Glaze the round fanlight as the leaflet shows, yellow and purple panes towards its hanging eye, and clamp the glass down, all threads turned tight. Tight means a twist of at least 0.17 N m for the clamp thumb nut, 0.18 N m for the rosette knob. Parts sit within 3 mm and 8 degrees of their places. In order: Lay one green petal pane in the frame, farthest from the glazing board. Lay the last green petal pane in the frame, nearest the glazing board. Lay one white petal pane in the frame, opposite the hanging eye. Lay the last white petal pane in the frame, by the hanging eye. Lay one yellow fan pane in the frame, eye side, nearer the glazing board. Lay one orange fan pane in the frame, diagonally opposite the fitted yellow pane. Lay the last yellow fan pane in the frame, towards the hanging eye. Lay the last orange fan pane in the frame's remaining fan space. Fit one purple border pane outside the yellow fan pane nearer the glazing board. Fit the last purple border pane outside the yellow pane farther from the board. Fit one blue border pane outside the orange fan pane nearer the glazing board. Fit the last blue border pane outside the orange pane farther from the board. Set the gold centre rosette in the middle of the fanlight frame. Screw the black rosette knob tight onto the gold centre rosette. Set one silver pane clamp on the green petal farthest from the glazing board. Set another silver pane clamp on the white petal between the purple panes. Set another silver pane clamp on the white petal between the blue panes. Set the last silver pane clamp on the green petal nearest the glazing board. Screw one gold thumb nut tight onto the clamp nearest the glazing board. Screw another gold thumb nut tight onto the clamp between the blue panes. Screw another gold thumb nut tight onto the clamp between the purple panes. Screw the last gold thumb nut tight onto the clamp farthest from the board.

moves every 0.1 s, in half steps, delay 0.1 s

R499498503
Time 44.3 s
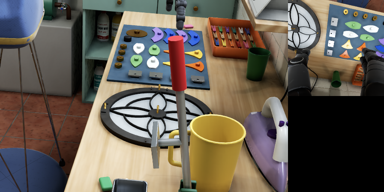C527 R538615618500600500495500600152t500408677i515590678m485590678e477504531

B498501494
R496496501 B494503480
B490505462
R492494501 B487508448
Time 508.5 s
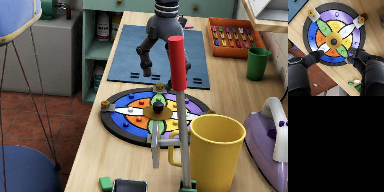C527 R523636543500600500570500428070t500453675i515546677m485546677e426531500

hold
hold
hold
hold
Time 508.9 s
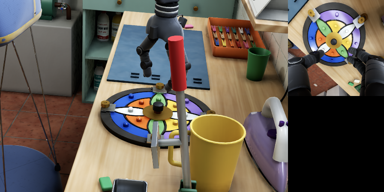C527 R523636543500600500570500428070t500453675i515546677m485546677e426531500

done
